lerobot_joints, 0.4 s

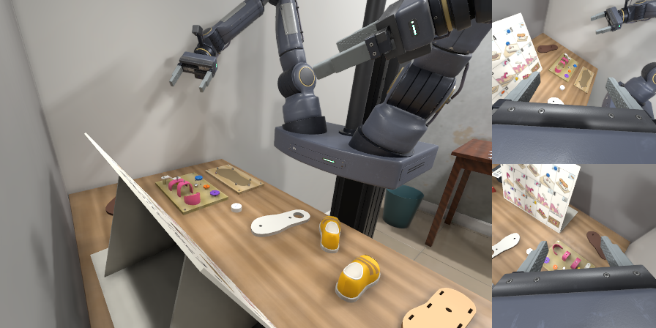R joints 9 1 -19 118 52 40 64, 455 -288 1128, 65 45 -61, 65 -75 15, 88. L joints 21 9 -3 105 48 80 83, 414 198 1196, 20 -90 -39, -88 -34 34, 110. Torso joints 584. Base. Camera 767 447 1173, -55 -75 -37, -81 59 2
{"right_j1.pos": 8.8, "right_j2.pos": 1.3, "right_j3.pos": -19.3, "right_j4.pos": 118.0, "right_j5.pos": 51.8, "right_j6.pos": 39.7, "right_j7.pos": 63.8, "right_grip.pos": 80, "left_j1.pos": 20.9, "left_j2.pos": 8.7, "left_j3.pos": -2.9, "left_j4.pos": 105.2, "left_j5.pos": 48.1, "left_j6.pos": 79.8, "left_j7.pos": 82.6, "left_grip.pos": 100, "t1.pos": 584.2, "forward.pos": 0.0, "left.pos": 0.0, "turn_left.pos": 0.0}

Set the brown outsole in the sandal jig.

{"right_j1.pos": 9.3, "right_j2.pos": 20.4, "right_j3.pos": -19.7, "right_j4.pos": 104.3, "right_j5.pos": 48.3, "right_j6.pos": 39.9, "right_j7.pos": 63.5, "right_grip.pos": 72, "left_j1.pos": 20.9, "left_j2.pos": 8.7, "left_j3.pos": -2.9, "left_j4.pos": 105.2, "left_j5.pos": 48.0, "left_j6.pos": 79.9, "left_j7.pos": 82.6, "left_grip.pos": 100, "t1.pos": 584.2, "forward.pos": 0.0, "left.pos": 0.0, "turn_left.pos": 0.0}
